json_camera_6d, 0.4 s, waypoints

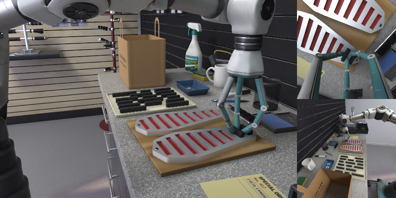R 230 76 638, 1 94 34, 95 -12 30, 17, tips 0 -15 200, 12 9 200, -12 9 200. Base. Camera 323, -1 -94 -33
{"arm": {"position": [0.230, 0.076, 0.638], "rotation": [-0.323, -0.316, 0.892, 0.946, -0.118, 0.300], "gripper": 0.017, "thumb": [0.000, -0.015, 0.200], "index": [0.012, 0.009, 0.200], "middle": [-0.012, 0.009, 0.200]}, "base": [0.000, 0.000, 0.000]}

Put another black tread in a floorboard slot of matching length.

{"arm": {"position": [0.231, 0.069, 0.636], "rotation": [-0.322, -0.306, 0.896, 0.947, -0.111, 0.303], "gripper": 0.028, "thumb": [0.000, -0.021, 0.199], "index": [0.019, 0.011, 0.199], "middle": [-0.019, 0.012, 0.199]}, "base": [0.000, 0.000, 0.000]}
